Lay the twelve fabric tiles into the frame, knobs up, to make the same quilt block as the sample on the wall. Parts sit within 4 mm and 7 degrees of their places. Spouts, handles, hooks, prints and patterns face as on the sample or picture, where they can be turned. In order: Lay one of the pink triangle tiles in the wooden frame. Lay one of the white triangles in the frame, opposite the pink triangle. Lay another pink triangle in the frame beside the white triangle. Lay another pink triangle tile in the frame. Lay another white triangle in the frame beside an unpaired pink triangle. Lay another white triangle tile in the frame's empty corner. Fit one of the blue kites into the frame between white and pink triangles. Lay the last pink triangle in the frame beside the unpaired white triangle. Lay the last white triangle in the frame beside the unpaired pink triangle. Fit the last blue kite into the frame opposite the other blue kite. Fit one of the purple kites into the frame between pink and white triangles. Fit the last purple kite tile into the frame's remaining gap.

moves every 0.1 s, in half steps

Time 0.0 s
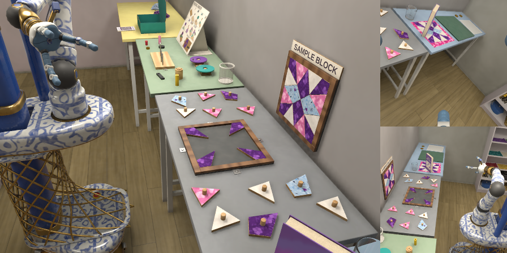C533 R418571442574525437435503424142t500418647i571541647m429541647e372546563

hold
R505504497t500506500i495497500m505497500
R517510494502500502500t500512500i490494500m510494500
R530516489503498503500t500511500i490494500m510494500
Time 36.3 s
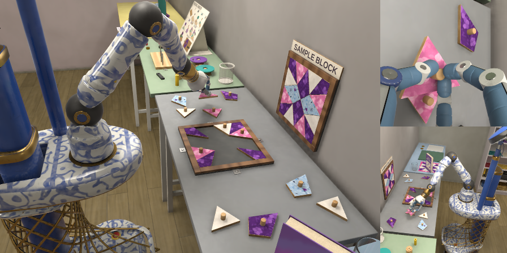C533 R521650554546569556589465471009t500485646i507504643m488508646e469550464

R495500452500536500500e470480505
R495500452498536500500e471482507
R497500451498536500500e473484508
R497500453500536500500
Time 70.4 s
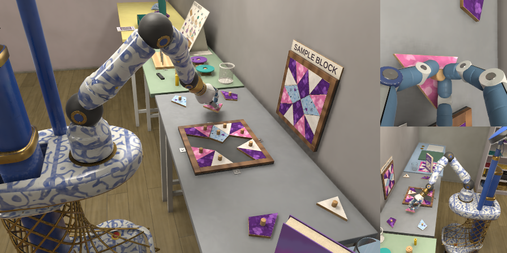C533 R530657541546570555589465470009t500485646i507504643m488508646e476555455

R513456440500516500500
R517470424500524500500
R520486417500532500500
R519496415500534500500m503493498
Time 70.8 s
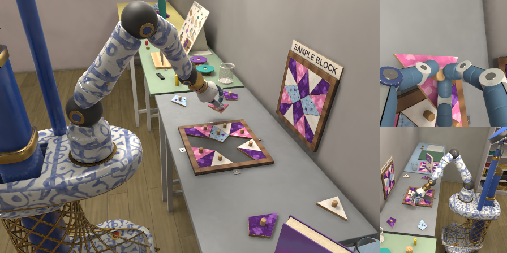C533 R534650525555569546582465455009t500485646i507504643m488508646e467548450

R519498415500536500500
R519498415500536500500
R520500417498534500500e482490492
R521500415498536500500
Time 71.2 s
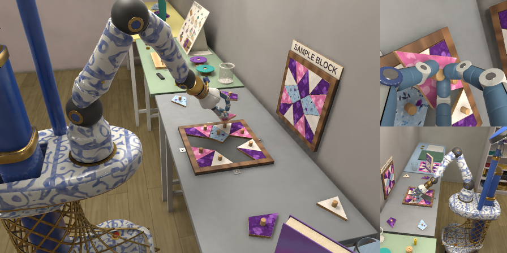C533 R538650505565570530567465435010t500485646i507504643m487507647e462545447

R519500415500536500500
R518500418500536500500
R519500415498536500500
R522500417498534499500
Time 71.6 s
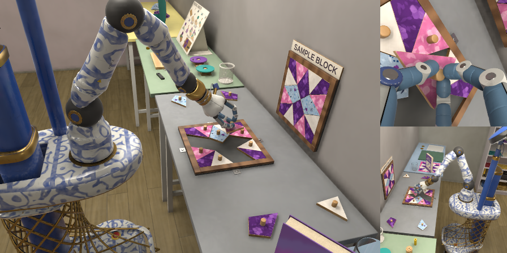C533 R543650486571570511547465419010t500485646i507504643m487507647e459543447

R522500417500534498500
R521504421500528500500
R518508426500522500500
R514516435498514500500
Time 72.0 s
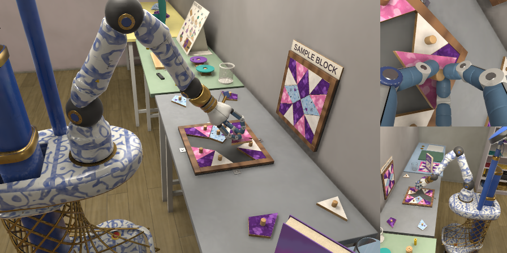C533 R547651468572569496529465411010t500485646i507504643m487507647e459543445

R513524448498508500500
R508528465e526518469
R506528480e526520471
R502524489e521516483
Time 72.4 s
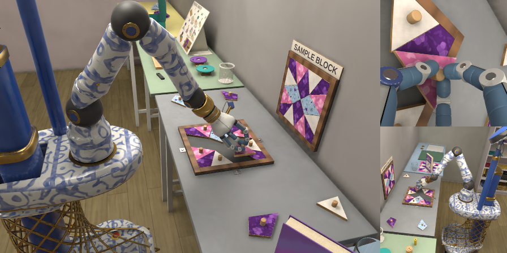C533 R549657460571570493526464410010t500485646i507504643m487507647e464547439

R500518498e515512493
R500508500
R500502500
hold
hold
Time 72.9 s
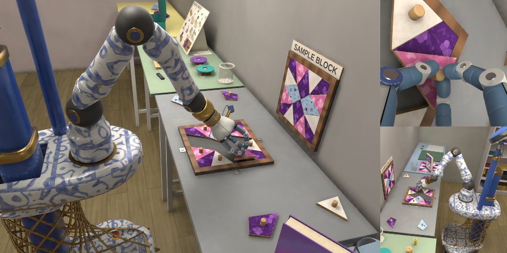C533 R549659459571570493526464410010t500485646i507504643m487507647e466549438

R498504500499498496500
R496508501499498494500
R496508501499498496500
R498508500
